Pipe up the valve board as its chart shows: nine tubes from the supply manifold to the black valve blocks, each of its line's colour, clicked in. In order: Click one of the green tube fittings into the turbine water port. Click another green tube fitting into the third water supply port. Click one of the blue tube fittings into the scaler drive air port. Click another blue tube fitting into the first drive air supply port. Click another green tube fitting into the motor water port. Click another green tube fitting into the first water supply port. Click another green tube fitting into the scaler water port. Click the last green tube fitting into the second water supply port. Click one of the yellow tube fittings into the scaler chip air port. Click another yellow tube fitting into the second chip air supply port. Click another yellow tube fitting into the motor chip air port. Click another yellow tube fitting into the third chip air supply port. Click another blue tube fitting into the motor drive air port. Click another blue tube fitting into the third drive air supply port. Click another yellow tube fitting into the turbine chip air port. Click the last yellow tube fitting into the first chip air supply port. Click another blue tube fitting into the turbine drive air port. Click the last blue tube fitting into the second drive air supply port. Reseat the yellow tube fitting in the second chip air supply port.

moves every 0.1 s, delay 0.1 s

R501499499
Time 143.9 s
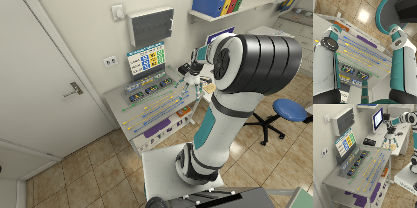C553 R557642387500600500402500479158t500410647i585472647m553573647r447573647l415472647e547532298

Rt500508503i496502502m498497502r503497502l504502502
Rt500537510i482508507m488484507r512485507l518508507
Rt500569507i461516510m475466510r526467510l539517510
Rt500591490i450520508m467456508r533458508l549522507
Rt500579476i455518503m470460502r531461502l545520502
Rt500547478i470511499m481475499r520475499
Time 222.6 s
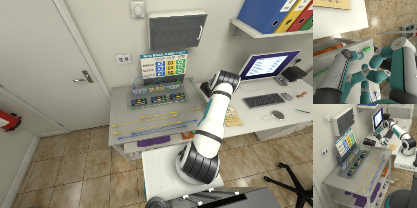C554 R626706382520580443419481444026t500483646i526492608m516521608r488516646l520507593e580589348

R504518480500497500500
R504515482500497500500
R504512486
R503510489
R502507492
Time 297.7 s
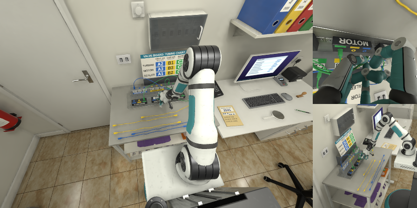C553 R513694411459579545418446520015t500496644i526492608m516521608r494514647l520507593e542554336

R530497510511494487500
R530497510510493487500
R531497510510493486500
R531498510509493485500
R531498511508493485500
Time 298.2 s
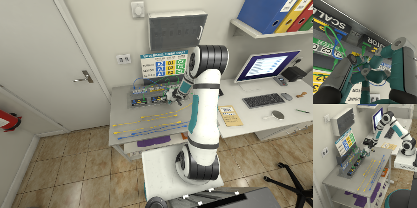C553 R528693417470578555407464501015t500496644i526492608m516521608r494514647l520507593e545554335

R531498512508494485500
R531499512508494485500
R532500513508493485500
R533501514507493484500
R533503516506494484500
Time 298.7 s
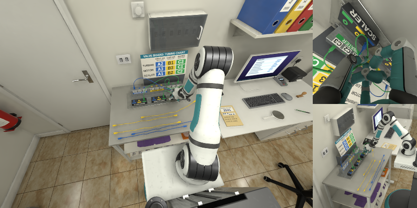C553 R545693425484575564402492485015t500496644i526492608m516521608r494514647l520507593e551556337

R532505517505495485500
R527510516504495486500
R521512515503496489500
R514513512502498493500
R507511509
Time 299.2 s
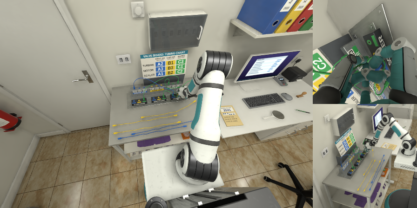C554 R562698435497572569405520475015t500496644i526492608m516521608r494514647l520507593e556565343

R502506504501500499500
hold
hold
R500499499
hold
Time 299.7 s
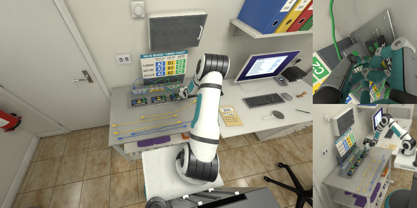C553 R563701437498571570406522475015t500496644i526492608m516521608r494514647l520507593e556567345

hold
hold
R499499499
hold
hold
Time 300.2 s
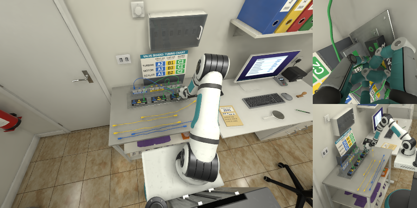C553 R562701437498571570406522475015t500496644i526492608m516521608r494514647l520507593e556567345

hold
hold
hold
hold
hold
